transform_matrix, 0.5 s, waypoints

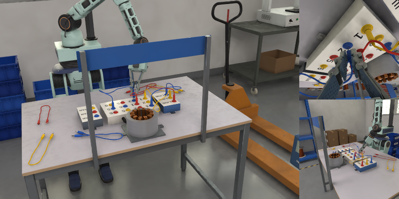R 485 250 893, 46 -33 -83, 57 82 -1, 11. Base. Camera 1983 -202 1546, -86 31 -41, 35 94 -3
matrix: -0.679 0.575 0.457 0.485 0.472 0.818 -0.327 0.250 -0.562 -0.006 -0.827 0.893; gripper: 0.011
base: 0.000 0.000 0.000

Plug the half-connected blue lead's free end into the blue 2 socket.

matrix: -0.678 0.574 0.459 0.484 0.472 0.819 -0.326 0.250 -0.563 -0.005 -0.826 0.881; gripper: 0.000
